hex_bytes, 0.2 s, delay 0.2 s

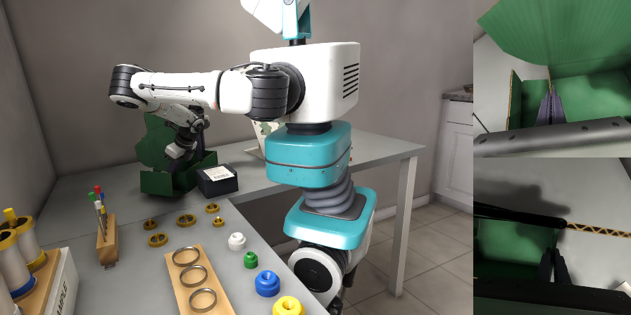R -187 382 1201, -1 100 0, 41 0 91, 9. L -287 395 993, -49 84 22, 41 0 91, 2. Base. Camera 441, -3 32 95, 100 9 0

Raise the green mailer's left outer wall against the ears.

800800800800800800FFF8038027F6800800800BE1800800800
